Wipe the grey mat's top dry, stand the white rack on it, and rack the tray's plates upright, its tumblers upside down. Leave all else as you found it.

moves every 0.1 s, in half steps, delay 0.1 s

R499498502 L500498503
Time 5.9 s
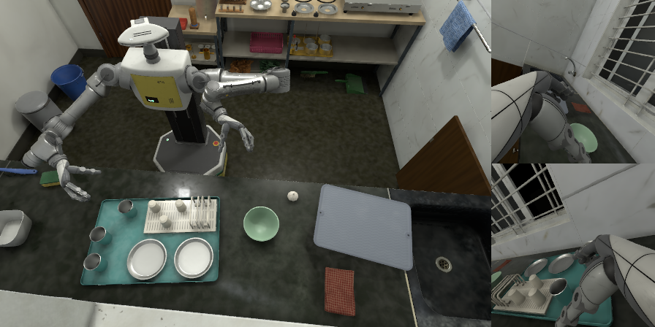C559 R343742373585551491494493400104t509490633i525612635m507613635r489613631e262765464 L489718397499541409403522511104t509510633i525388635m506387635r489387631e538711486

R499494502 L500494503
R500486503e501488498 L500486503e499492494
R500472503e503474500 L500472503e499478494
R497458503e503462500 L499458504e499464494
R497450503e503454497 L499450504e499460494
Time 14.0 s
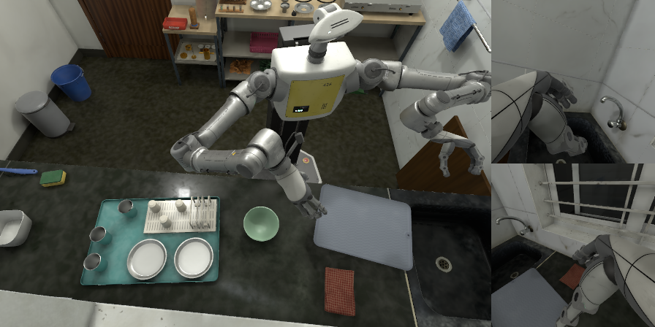C559 R551688336557581514519503402104t509490633i525612635m506613635r489613631e450695380 L675695352510555417404526505061t512488634i525411635m506411635r489411631e719680437

R487474538503498518500 L429552445517516498500t500497500i500504500m500504500r500504500e457476423
R492486519502498510500 L427552443517516498500i500502500m500501500e457478426
L429550445515514497500t501487498i500507499m500504499e453486425
L429550445515514497500t500499500i500501500m500501500e448492427
L429552445515514497500t500494500i500504500m500503500e446496430
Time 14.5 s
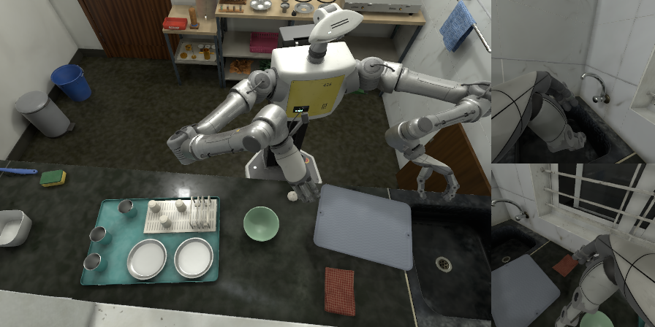C559 R548682344545588515519507402104t509490633i525612635m507613635r489613631e450685380 L656709337502565424406527520047t514480633i525418635m506417635r489417631e708675416

L429550445517516498500t499505501i500498500m500499500
L429550445517516498500i500498500m500499500
L430552443514514499500
L430552443514514499500
L430552443514514499500
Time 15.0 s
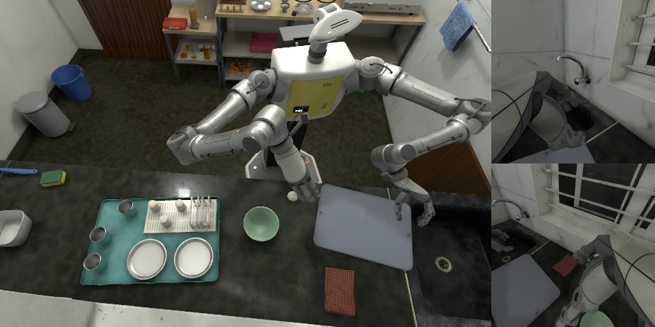C559 R548682344545588515520507402104t509490633i525612635m507613635r489613631e450685380 L638723322495576435410525536047t514480634i525418635m506417635r489417631e694677399

L430550443515516497500
L429552445515516497500
L429550445514514499500
L430552443516514500500
L430552443516514500500
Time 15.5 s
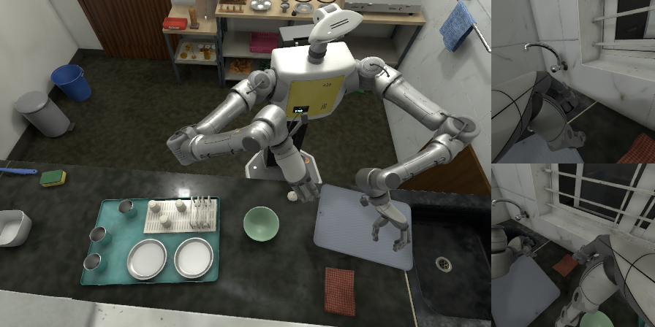C559 R548682344545588515520507402104t509490633i525612635m507613635r489613631e450685380 L619737307490584447416522550047t513481634i525417635m506417635r489417631e678685386

L430552443514514499500
L432552444514514499500
L433550443514514499500
L433550443514514499500
L433550446513514500500
